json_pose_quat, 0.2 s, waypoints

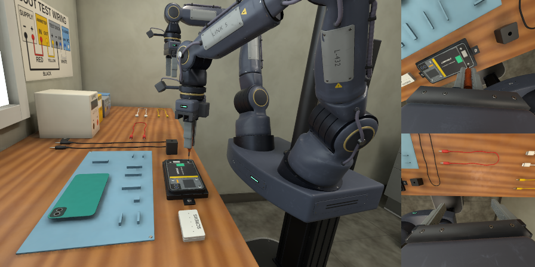R 362 -361 1069, 0 0 -100, 0 -100 0, 110. L 382 27 897, 0 0 -100, -59 -81 0, 14. Camera 550 571 1085, -33 -90 -27, -94 32 7
{"right": {"position": [0.362, -0.361, 1.069], "rotation": [0.000, 1.000, 0.000, -0.001], "gripper": 0.110}, "left": {"position": [0.382, 0.027, 0.897], "rotation": [0.001, -0.951, 0.310, 0.002], "gripper": 0.014}}

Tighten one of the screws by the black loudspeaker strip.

{"left": {"position": [0.383, 0.027, 0.899], "rotation": [-0.003, -0.988, 0.155, 0.000], "gripper": 0.000}}
